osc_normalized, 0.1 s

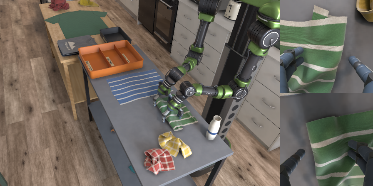R 485 -6 29, -1 0 -100, -100 6 1, 92, tips 0 -55 146, 12 54 147, -12 54 147. L 498 141 28, -1 0 -100, 100 -3 -1, 96, tips 0 57 145, 12 -56 146, -12 -56 147. Base. Camera 1150 924 1083, -35 -67 -65, -90 42 5

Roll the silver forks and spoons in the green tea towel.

[0.000, -0.001, -0.013, 0.000, 0.000, 0.000, -0.46, 0.000, 0.000, 0.000, 0.000, 0.000, 0.000, 0.000, 0.000, 0.000, -0.001, 0.000, -0.017, 0.000, 0.000, 0.000, -0.53, 0.000, 0.000, 0.000, 0.000, 0.000, 0.000, 0.000, 0.000, 0.000, 0.000, 0.000, 0.000]
